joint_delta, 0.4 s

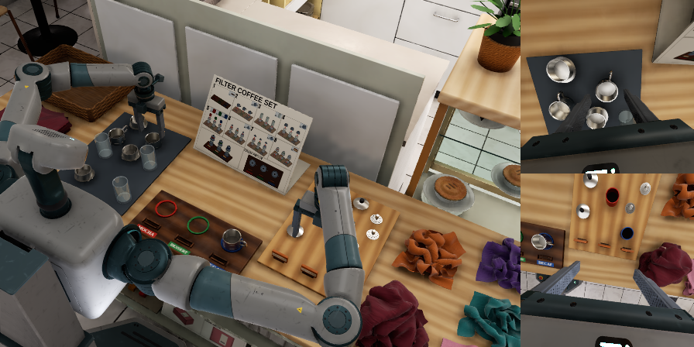R joints 105 86 -87 116 -81 105 -148, 428 -522 236, 0 0 -100, 0 -100 0, 128. L joints 94 37 -104 82 95 -79 49, 696 260 86, 0 0 -100, 8 -100 0, 78. Torso joints 649. Base. Camera -382 -718 1381, 61 29 -73, 46 -89 3

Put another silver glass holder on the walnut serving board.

L466494498482480526493500 B500500500
